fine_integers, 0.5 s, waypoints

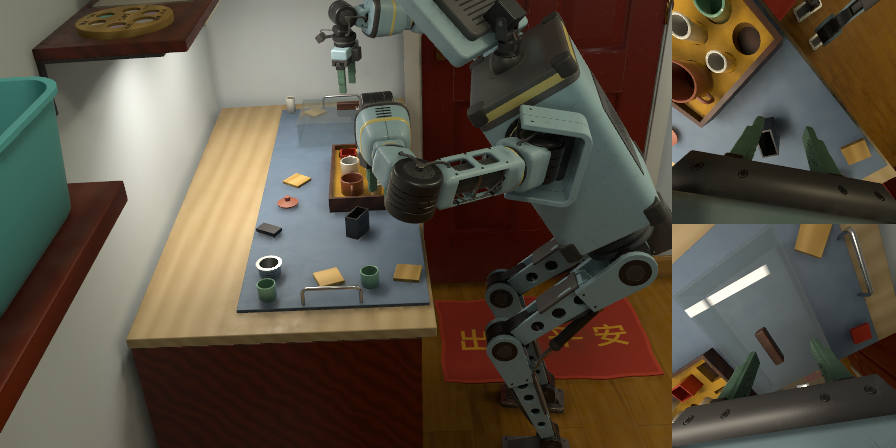R 585 -376 155, 0 -1 -100, -18 -98 1, 72. L 418 197 108, 0 0 -100, -67 74 0, 54. Base. Camera 204 1681 931, 18 -84 -52, -98 -17 -7
58542,-37609,15531,31216,-2802,-25,7159,41786,19677,10847,11340,-29282,68,5394,0,0,0

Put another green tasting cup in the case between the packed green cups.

58537,-37591,15528,31209,-2801,-29,7159,41563,38807,10117,11850,-29138,42,5394,2,-1,0
